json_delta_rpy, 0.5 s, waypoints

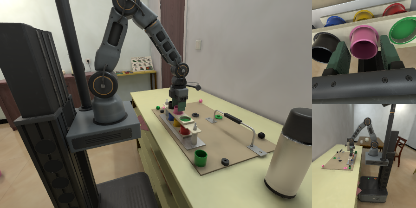R 401 -28 895, 0 0 -100, 0 -100 0, 55. Base. Camera 90 -632 1181, 28 89 -37, 95 -31 -4

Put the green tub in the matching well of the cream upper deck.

{"arm": {"position": {"x": -7.0, "y": -55.2, "z": 34.8}, "rotation": {"roll": 0.0, "pitch": 0.1, "yaw": 0.0}, "grip": 0.64}}
